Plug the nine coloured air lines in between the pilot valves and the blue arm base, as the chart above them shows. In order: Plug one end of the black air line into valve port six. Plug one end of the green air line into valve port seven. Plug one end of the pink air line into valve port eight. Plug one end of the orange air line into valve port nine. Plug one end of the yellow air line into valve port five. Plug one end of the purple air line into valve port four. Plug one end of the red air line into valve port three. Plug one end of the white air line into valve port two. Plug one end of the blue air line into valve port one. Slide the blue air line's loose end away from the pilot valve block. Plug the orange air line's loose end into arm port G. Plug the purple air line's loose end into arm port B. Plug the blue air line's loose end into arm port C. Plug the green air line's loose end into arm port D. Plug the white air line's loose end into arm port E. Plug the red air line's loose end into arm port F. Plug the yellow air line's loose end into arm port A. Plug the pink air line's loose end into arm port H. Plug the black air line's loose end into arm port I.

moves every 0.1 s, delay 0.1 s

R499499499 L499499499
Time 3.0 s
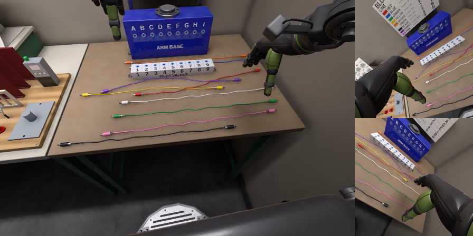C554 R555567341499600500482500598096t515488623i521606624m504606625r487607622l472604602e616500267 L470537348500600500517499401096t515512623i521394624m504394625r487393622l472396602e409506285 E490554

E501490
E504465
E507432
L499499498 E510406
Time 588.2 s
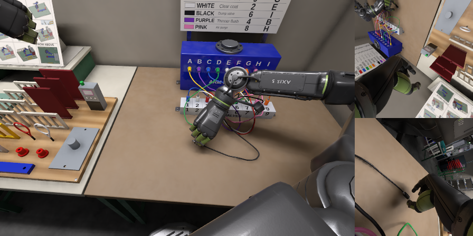C549 R522613332465592517458501409015t516526625i515567626m506544574r490541566l478539560e609551314 L402540363464559572416447502014t515474624i515432626m506457574r490460566l479461560e402505257 E474549

R504509496508502518500
R503509496508501517500
R502508497507501514500
R501506498506500510500
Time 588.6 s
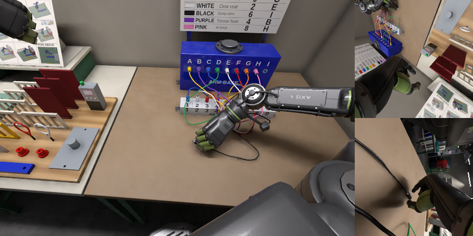C549 R522616332444577529454500411015t516526625i515567626m506544574r490541566l478539560e617552304 L402540363464559572416447502014t515474624i515432626m506457574r490460566l479461560e401505258 E474549

R500504499504500506500
R499503499
R499502498
R500502499
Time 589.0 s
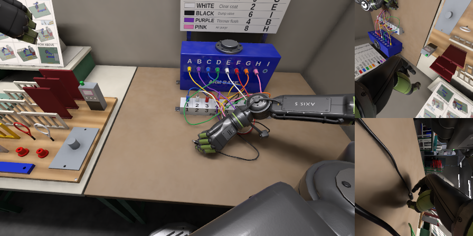C549 R522619332437570534454501411015t516526625i515567626m506544574r490541566l478539560e618552301 L402540363464559572416447502014t515474624i515432626m506457574r490460566l479461560e401505258 E474549

R500504499
R500505499t500501500
R500505499
hold
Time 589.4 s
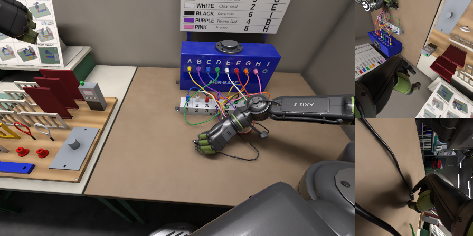C549 R522620332436569534454501411015t514526625i515567626m506544574r490541566l478539560e618552302 L402540363464559572416446502014t515474624i515432626m506457574r490460566l479461560e401505258 E474549

hold
hold
R500502499i501500500
R499500499t501506500i501494500
hold
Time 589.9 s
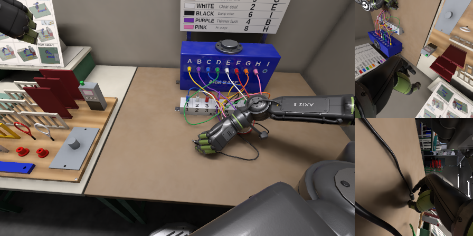C549 R523619332436569534454500411015t514526625i515567626m506544574r490541566l478539560e618552302 L402540363464559572416447502014t515474624i515432626m506457574r490460566l479461560e402505258 E474549

R500500499t501506500
Rt501505500i501492500
Rt500505500
Rt500505500i501491499
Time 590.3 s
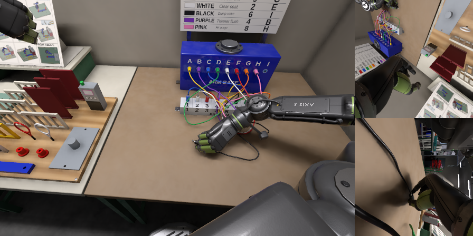C549 R522619332436569533454500411007t515532625i515564626m506544574r490541566l478539560e618552302 L402540363464559572416447502014t515474624i515432626m506457574r490460566l479461560e402505258 E474549

Rt500505500i502489499
Rt500502499i501493498
Rt501512495i503484494m500500499r500500499l501501498
Rt503523491i505475489m500500497r500500497
